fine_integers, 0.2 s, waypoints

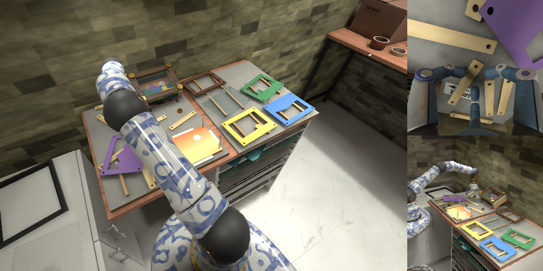R 671 -41 35, 1 0 -100, 31 95 0, 38, tips 0 -27 133, 23 13 132, -23 13 132. Base. Camera 0 103 663, 50 -40 -77, -63 -78 0
67134,-4063,3504,4874,30989,46,3757,0,-2701,13286,2298,1335,13232,-2322,1333,13231,0,0,0

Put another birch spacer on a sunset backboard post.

67087,-4132,2475,4794,31028,-33,3760,0,-2787,13286,2292,1323,13240,-2317,1320,13239,-1,1,0
